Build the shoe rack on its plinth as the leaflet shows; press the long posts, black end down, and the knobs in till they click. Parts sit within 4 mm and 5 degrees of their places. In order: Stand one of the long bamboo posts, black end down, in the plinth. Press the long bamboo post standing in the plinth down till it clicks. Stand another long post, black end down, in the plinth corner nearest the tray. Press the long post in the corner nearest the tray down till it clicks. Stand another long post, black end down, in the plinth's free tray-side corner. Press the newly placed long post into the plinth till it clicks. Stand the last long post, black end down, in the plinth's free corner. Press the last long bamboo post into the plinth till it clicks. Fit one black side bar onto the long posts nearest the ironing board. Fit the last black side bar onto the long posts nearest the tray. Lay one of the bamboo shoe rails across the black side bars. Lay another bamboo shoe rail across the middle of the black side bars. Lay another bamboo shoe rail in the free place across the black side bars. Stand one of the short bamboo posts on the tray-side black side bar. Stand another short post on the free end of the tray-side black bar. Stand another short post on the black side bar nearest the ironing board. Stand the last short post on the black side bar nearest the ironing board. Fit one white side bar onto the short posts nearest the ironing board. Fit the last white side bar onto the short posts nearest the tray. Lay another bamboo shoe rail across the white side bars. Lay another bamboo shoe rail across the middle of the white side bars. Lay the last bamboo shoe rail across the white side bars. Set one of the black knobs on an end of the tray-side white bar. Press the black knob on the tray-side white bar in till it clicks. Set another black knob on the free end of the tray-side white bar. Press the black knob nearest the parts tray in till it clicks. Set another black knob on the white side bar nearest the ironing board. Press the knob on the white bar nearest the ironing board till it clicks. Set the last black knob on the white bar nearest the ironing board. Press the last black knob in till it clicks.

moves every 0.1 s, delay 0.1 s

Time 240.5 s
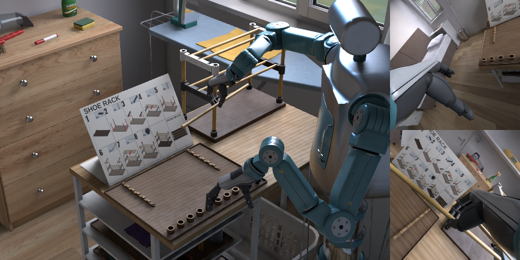C531 R525776761500600500420500560007t515536624i523557625m506558625e582730808 L530778610500600500600500501096t515512623i521394624m504394625e602780593

R515465517500496500500
R518461520500496500500
R519459524500497499500
R519460528
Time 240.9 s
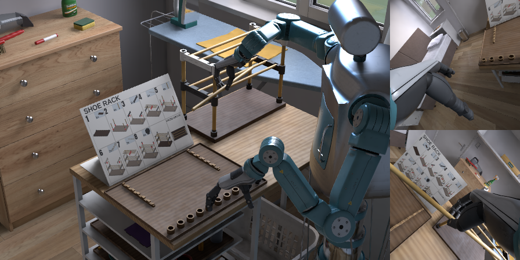C531 R532761768499600500417499555007t515536624i523557625m506558625e591724815 L530778610500600500600500501096t515512623i521394624m504394625e602780593

R519466534
R518473541500502500500
R517479546500504500500
R515484548500506500500
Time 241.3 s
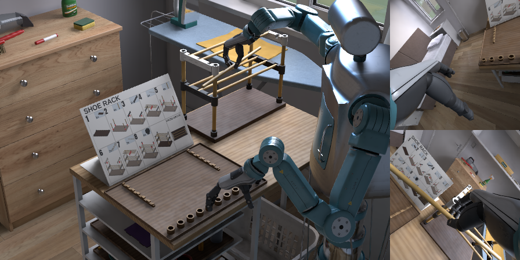C531 R540747784499600500417500556007t515536624i523557625m506558625e607718821 L530778610500600500600500501096t515512623i521394624m504394625e602780593

R514487549500506500500
R514489550500506499500
R515491551501507499500
R515493551501507500500e531501501
